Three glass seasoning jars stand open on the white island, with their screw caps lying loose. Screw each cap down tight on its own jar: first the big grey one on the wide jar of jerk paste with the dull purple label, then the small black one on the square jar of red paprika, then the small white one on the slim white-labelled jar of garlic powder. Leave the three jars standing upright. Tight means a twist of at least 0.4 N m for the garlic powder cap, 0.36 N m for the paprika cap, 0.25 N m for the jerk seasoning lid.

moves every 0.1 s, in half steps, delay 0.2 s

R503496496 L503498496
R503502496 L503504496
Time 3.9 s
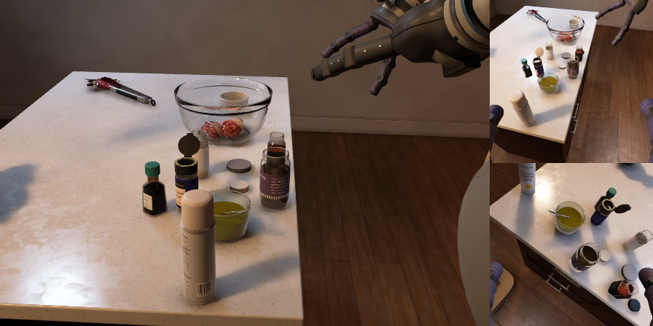C525 R549567493437576484452479585126t500426646i500574647e650514501 L537536383484550585598497520126t500575646i500426647e530520277

R504516498e499502494 L503518496e495528507
R502534499e500510491 L504534498e491550512
R502548499e498520492 L502548499e491564514
R501546497e499526494 L501546497e493558508
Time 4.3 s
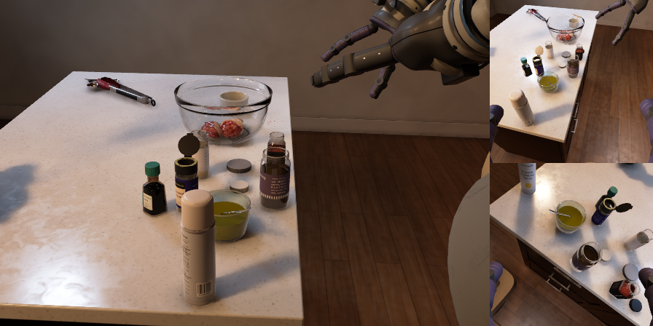C525 R550570493437576484453479585126t500426646i500574647e650514501 L537539383484550585598497520126t500575646i500426647e529521278

R503544496e499528494 L503546496e495554507
R504534498e500526491 L503534496e497546506
R504518498e500518491 L504520498e498532508
Re499506494 Le498512505
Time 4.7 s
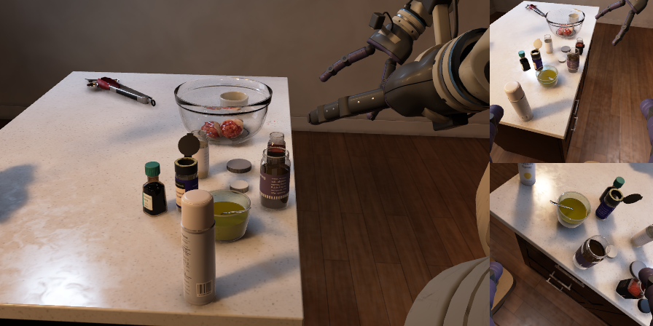C525 R549580493437576484453479585126t500426646i500574647e650519499 L537549383484550585598497520126t500575646i500426647e528534280

hold
hold
hold
hold
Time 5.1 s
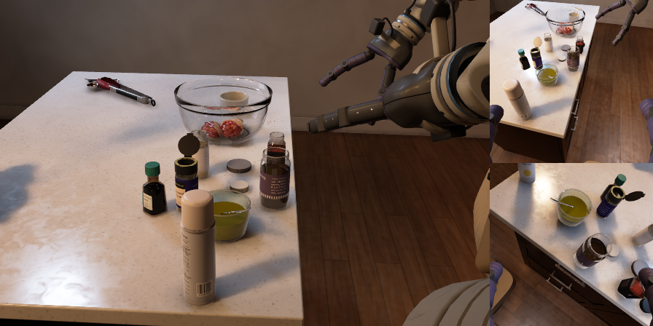C525 R549582494437576484453479585126t500426646i500574647e650521498 L537551383484550585598497520126t500575646i500426647e527537281

R503498496 L503498496
R500500496503496501500
R500502496505492504500
R497504495507486505500
R497504495510482506500e496520514
R495508491514476509500
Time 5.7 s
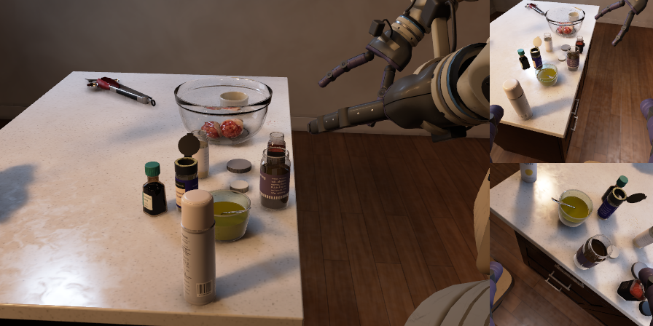C525 R549582493436575483450477584126t500426646i500574647e650522498 L537551383484550585598497520126t500575646i500426647e527537281

R492510489517470511500e493534520
R490512485520464512500e489538522
R487514484523460513500e484538525
R485516481526456515500e484538525
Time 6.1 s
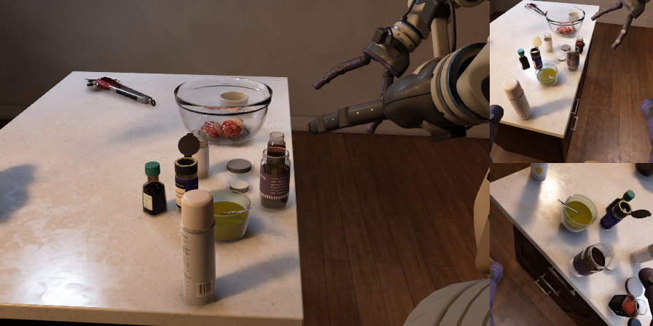C525 R548584492435573479439467572126t500426646i500574647e649526501 L537551383484550585598497520126t500575646i500426647e527537281

R483516477533450519500e478544526
R481516474536444521500e474548528
R478518471537440523500e468546529
R476518468541436526500e463544529
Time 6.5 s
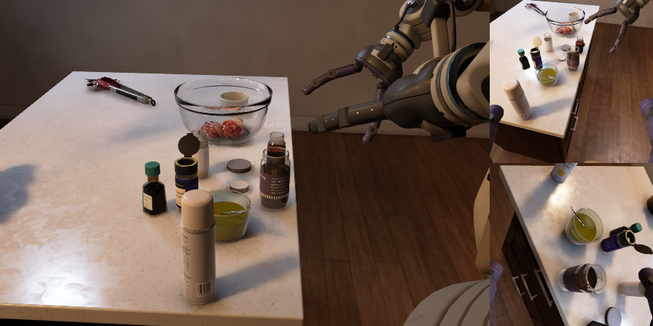C525 R544588488435571472426449543126t500426646i500574647e646535506 L537551383484550585598497520126t500575646i500426647e527537281

R477518465545432528500e457544526
R476516463548428531500e452536526
R475514461552424533500e445536525
R474512460554422537500e443530521
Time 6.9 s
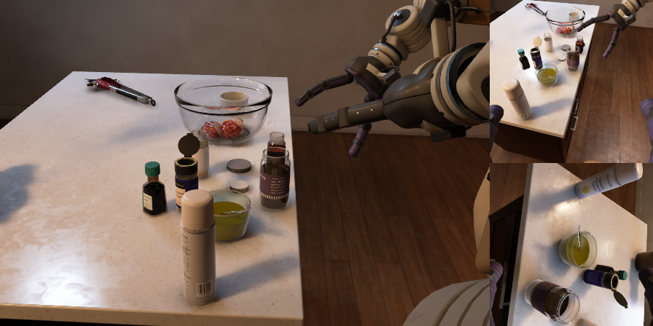C525 R539592482437569463429430491126t500426646i500574647e639544511 L537551383484550585598497520126t500575646i500426647e527537281

R474512460558418539500e439522522
R476512463559416538500e434512517
R479508466560414540500e433508518
R481506469562414539500e433500511
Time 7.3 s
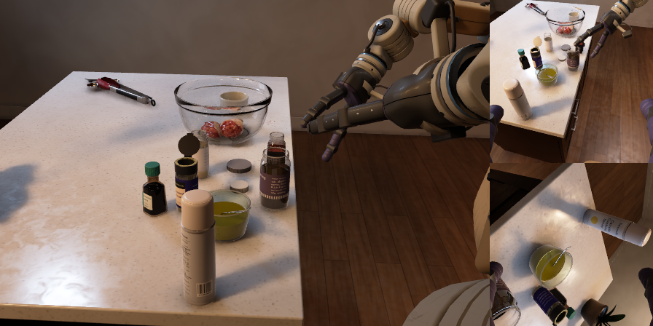C525 R533596474443569456469432434126t500426646i500574647e627550516 L537551383484550585598497520126t500575646i500426647e528537280

R482504476563414541500e435494510
R483504482565412540500e434484508
R484502488565412540500e439480506
R485498494565414536500
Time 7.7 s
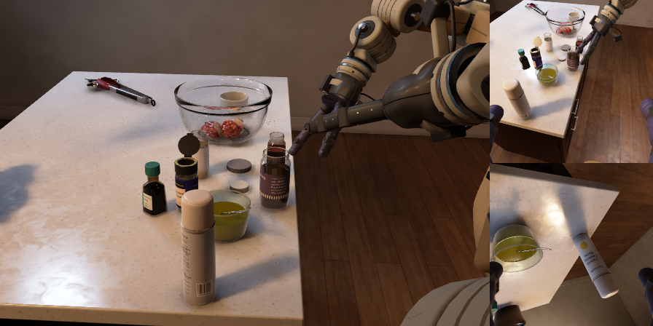C525 R529598469451574454533467411126t500426646i500574647e615551519 L537551383484550585598497520126t500575646i500426647e527537281

R488498502565414533500
R492496511565414528500e450462495
R497494520565418524500e457454492
R498490530568422520500e461448491
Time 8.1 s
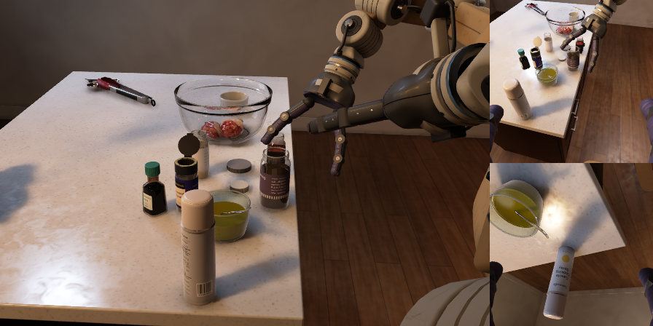C525 R525599468457582462582518446126t500426646i500574647e603546520 L537551383484550585598497520126t500575646i500426647e528537281

R501486540569426515500e464444488
R503480544567430510500e470442487
R505476547562436505500e478442485
R506474549557444501500e483448484
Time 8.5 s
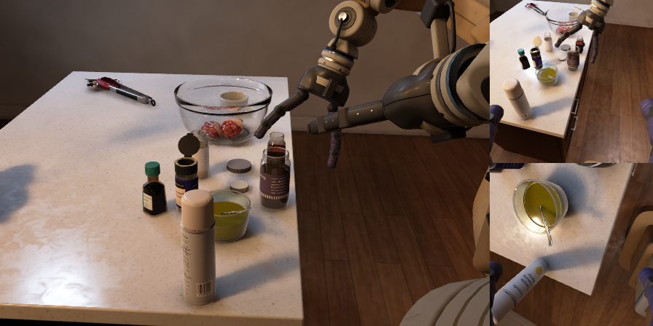C525 R525598475462590480591541512126t500426646i500574647e595536518 L537551383484550585598497520126t500575646i500426647e527537281

R506470549552450499500e486452483
R506468545546456498500e491456484
R507468542544462497500e494460485
R507472535537470496500e494466485
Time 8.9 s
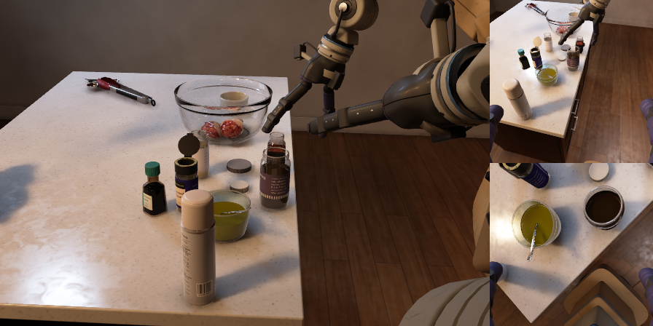C525 R525593486464593502574527562126t500426646i500574647e592526515 L537551383484550585598497520126t500575646i500426647e527537281

R506476528529478495500e496472488
R507480521520484496500e497478490
R507486512514490497500
R505490504508494498500
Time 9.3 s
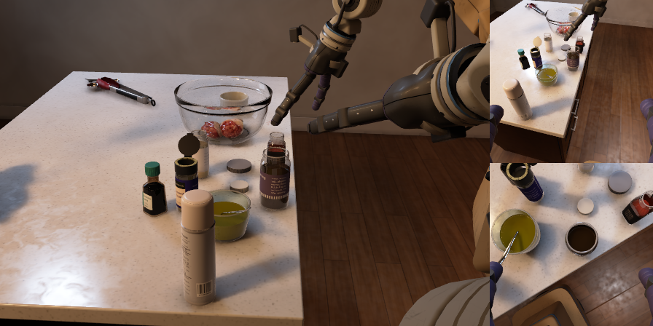C525 R526588494464592518558506581126t500426646i500574647e592519513 L537551383484550585598497520126t500575646i500426647e527537281

hold
R502496499
hold
hold
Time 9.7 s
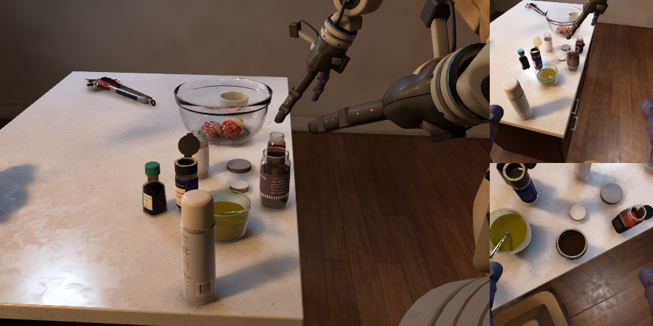C525 R527586496465591523553500585126t500426646i500574647e592518512 L537551383484550585598497520126t500575646i500426647e527537281

R501502497t500510500i500490500
R499508498500498500500t500512500i500488500
R496518502500496500500t500511500i500489500
R494524506500494500500t500508499i500490499
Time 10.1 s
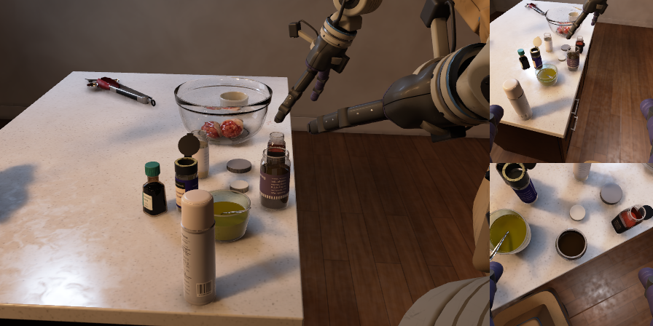C525 R527586497465591522554500584126t500426646i500573647e592518512 L537551383484550585598497520126t500575646i500426647e527537281

R494528506500494500500t500506500i500489500e492530511
R492526507501494502500t500505500i500489500
R494528506501494502500t500506500i500490500
R493528504500494500500t500507500i500496500
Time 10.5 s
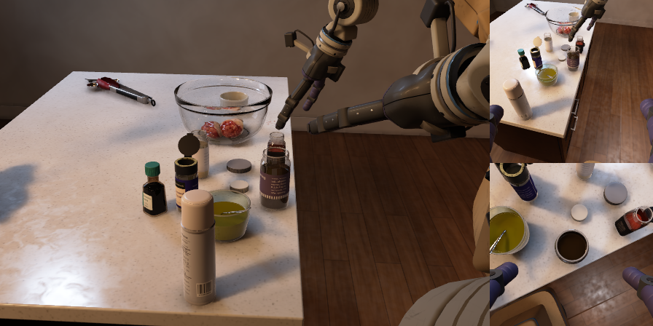C525 R525592498465591521551500586098t500442646i500556647e591522514 L537551383484550585598497520126t500575646i500426647e527537281

R493526504500494500500t500508500i500496500
R492526507499494503500t500501500i500498500
R492528507499494503500t500505500i500484499e503530510
R492528507500494500500t500501500i500499500e498528508
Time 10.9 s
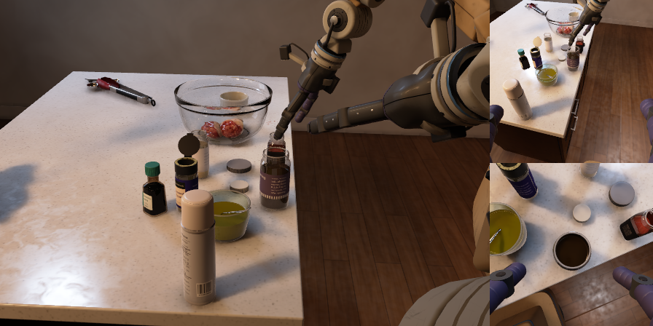C525 R523598499464591520547500588082t500449646i500548647e590526515 L537551383484550585598497520126t500575646i500426647e527537281

R491528505500494500500t500503500e493524504
R490526503t500502500i500506500e496520505
R493526504501496502500e491518500
R491526505e492518502
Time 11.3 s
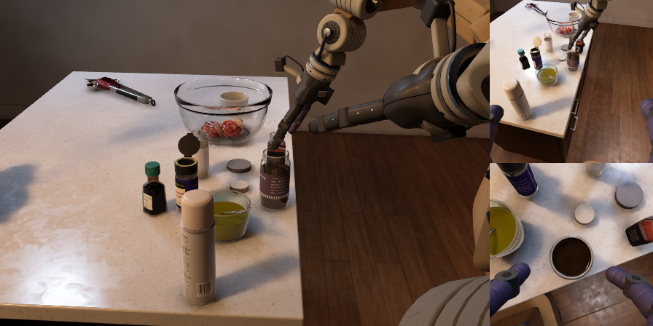C525 R521605501463591518543500590074t500452646i500543647e590532516 L537551383484550585598497520126t500575646i500426647e527537281

R490526503e489518501
R490526503e488516499
R494518501e494512501
R497510499e493510499
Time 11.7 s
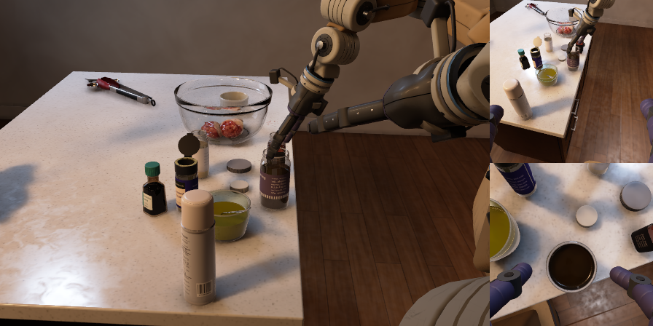C525 R519610502462591517542500591075t500454646i500545647e589536517 L537551383484550585598497520126t500575646i500426647e527537281

R499502498
hold
hold
R504496498
